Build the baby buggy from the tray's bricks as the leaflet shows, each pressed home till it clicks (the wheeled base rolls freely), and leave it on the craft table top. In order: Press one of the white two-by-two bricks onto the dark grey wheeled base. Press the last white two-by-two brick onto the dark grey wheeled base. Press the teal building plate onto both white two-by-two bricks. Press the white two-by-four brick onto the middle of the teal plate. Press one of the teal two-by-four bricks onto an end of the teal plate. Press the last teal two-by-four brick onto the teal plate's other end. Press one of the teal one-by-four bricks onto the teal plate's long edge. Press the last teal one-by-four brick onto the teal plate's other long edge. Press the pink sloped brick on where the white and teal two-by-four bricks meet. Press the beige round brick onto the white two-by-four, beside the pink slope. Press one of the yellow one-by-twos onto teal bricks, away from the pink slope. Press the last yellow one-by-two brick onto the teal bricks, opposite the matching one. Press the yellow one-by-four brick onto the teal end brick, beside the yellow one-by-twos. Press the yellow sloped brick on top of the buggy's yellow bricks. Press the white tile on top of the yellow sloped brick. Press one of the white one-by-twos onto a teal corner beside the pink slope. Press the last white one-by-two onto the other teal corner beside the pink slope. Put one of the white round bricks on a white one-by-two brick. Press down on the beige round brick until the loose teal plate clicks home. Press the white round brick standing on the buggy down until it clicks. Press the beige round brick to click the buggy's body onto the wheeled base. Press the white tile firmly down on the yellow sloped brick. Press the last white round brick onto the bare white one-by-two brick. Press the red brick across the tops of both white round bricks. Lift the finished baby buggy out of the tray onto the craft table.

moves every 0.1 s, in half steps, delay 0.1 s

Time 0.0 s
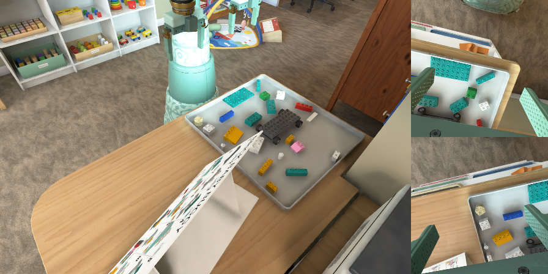C548 R485604435499600501577500563110e456550501 L536606484500600500578500563110e556541553

hold
Re489502495
Re473504486
Re466504483
R499498502
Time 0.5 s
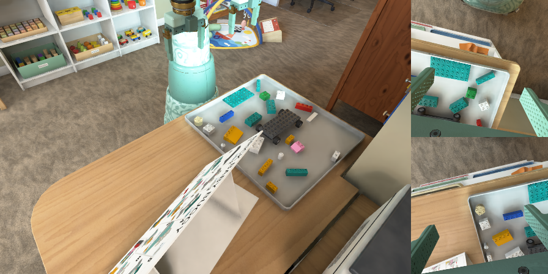C548 R485604435499600500577500564110e454551500 L536606484500600500578500563110e556541553

hold
hold
hold
hold
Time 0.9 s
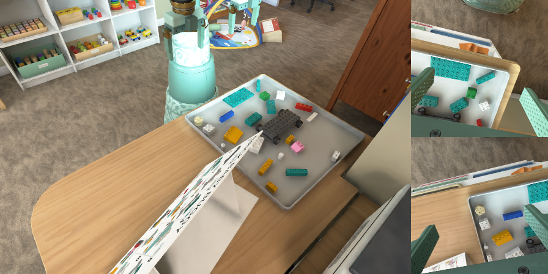C548 R485604435499600500577500563110e451551498 L536606484500600500578500563110e556541553

hold
B501499496
B504496487
B507492474
B511487462
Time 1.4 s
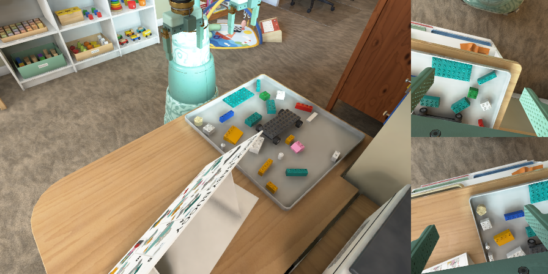C548 R483604434499600500578500562110e450551498 L535606483500600500579500562110e556541551

B514483451
R497502497 B516480441
B518478432
L499498502 B520476426
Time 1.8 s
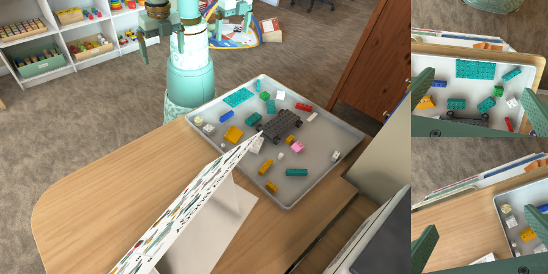C548 R465604426499600501586500551110e441551495 L523606467500600500586500551110e553541533

B521474422
B521473420
B521473421
B521474423
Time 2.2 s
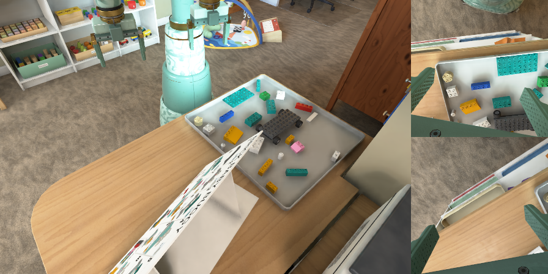C548 R434604421500600501595500531110e426551492 L500606448500600501595500530110e543542505

B520476427
B518478433
B516481442
B513484452
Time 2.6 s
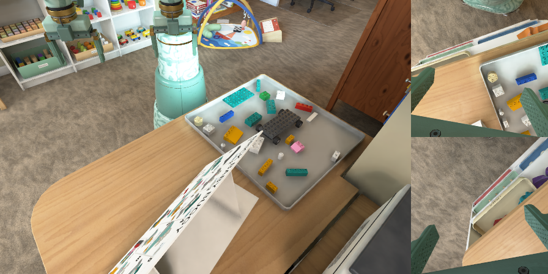C548 R404605421500600501600500510110e411551493 L474606434500600501600500509110e528541480

B510488463
B507492476
B504496489
hold
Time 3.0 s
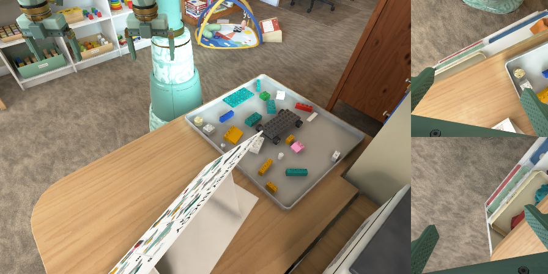C548 R387605424500600501600500498110e403551495 L458606429500600501600500498110e519541469

hold
hold
hold
hold
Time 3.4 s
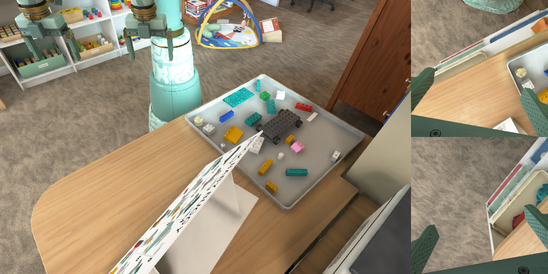C548 R387604425500600501600500498110e403551495 L458606429500600500600500497110e518542468

hold
hold
hold
R500502500
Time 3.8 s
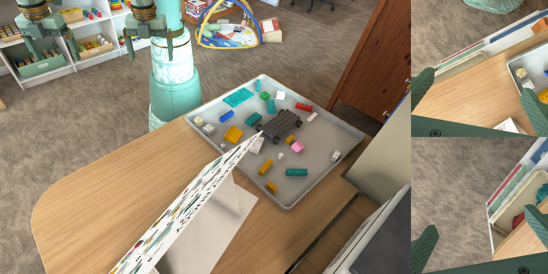C548 R387604425500600501600500498110e403551495 L458606429500600501600500497110e518542468

R500506500e500508500 L500498500e503508499
R500510500e500514500 Le503512499
R499514502e499518502 Le503516499
R499518502e500518500 Le503518499
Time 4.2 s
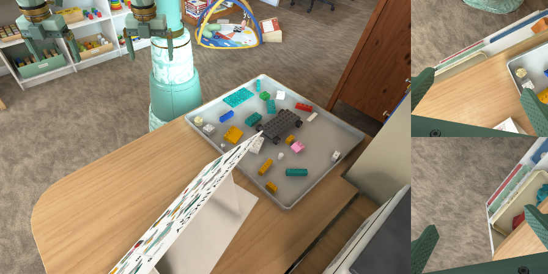C548 R387606424500600501600500498110e403552495 L458606429500600501600500497110e518543468

R500524500e500524500 Le503522499
R502526501e500528500 L499498502e503526499
R502528501e500532500 Le502530496
R500532500e500534500 Le502532496
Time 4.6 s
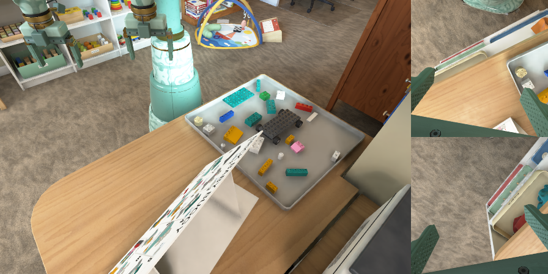C548 R387611425500600501600500498110e403557495 L458606429500600500600500497110e519547468

R500536500e498536499 Le502534496
R500538500e498540499 Le500536494
R499540502e500542500 Le499538493
R499542502e502542501 Le499540493
